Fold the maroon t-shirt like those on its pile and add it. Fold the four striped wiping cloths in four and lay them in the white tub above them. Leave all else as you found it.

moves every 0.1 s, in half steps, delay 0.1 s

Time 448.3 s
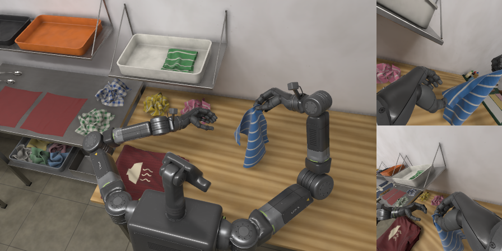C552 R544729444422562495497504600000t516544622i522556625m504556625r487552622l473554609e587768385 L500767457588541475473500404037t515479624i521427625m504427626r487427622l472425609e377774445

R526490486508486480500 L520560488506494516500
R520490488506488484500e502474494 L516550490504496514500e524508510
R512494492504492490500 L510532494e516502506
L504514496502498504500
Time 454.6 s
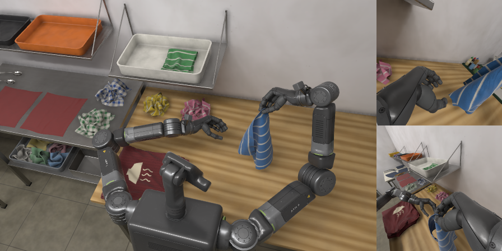C552 R546729438433571477467500594000t515544622i522556625m504556625r487552622l473554609e586760384 L510780456578549461455499411037t515479624i521427625m504427626r487427622l472425609e385775448

R488498490500480500500 L518504504498520498500
R486498488502480500500e494492508 L520500504500522498500
R486498488502478500500e494488506 L520504502500522498500
R486498488500478500500e492488508 L520502502500522498500
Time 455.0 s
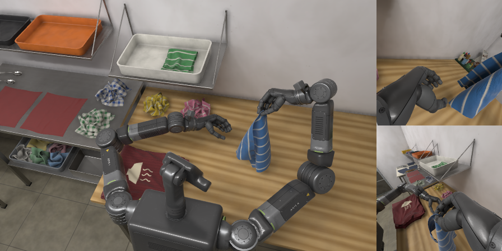C552 R545729436437571468454500589000t515544622i522556625m504556625r487552622l473554609e585758385 L514781457572547449443499418037t515479624i521427625m504427626r487427622l472425609e390776449

R486498488500478500500e490490512 L518504502498520498500
R486500490500478500500e490490512 L518504502498522498500
R488500490500480500500e492488510 L520506502500522498500
R486498488500480500500e492486510 L520502502500522498500
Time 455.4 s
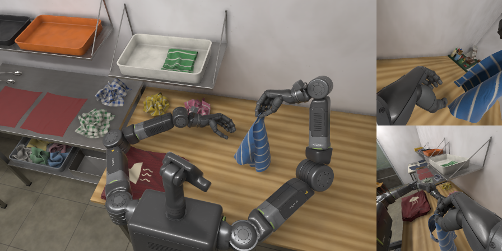C552 R543729434443571458441500581000t515544622i522556625m504556625r487552622l473554609e584756386 L518782457564546438431499427037t515479624i521427625m504427626r487427622l472425609e397782451

R486498486500478500500e488492516 L520504500500520498500m500501499
R486498488500478500500 L518504500498520498500
R486498490500478500500 L520504502498520498500
R486498488500478500500e490486508 L520502504500522498500
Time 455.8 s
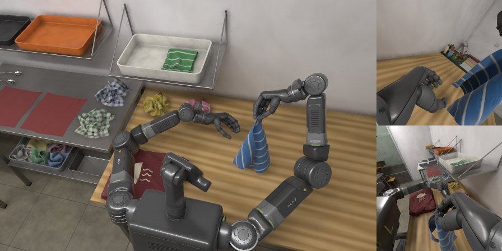C552 R541729431449571451430500571000t515544622i522556625m504556625r487552622l473554609e581755389 L522783457555544430422499438037t515479624i521427625m504428625r487427622l472425609e406786451

R486498486500478498500e494478498 L520504502500522498500
R486498486500480500500e498474492 L520502500500520498500
R486498488500480500500e496470494 L520504500498520498500
R486498490500480500500e496466488 L520502502498522498500
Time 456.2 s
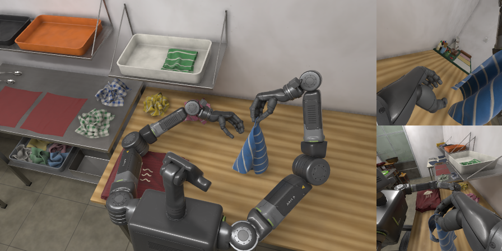C552 R539729429457571444420500560000t515544622i522556625m504556625r487552622l473554609e581750388 L526785458545544422413500450037t515479624i521427625m504428625r487427622l472425609e416787451

R484500488500480500500 L520506502498522500500
R486498490500482500500e494466490 L516500500500516500500e540494493
R488498492500486500500e494466488 L510500500500512498500e538492495
R494496494e496474490 L504500500e524496494
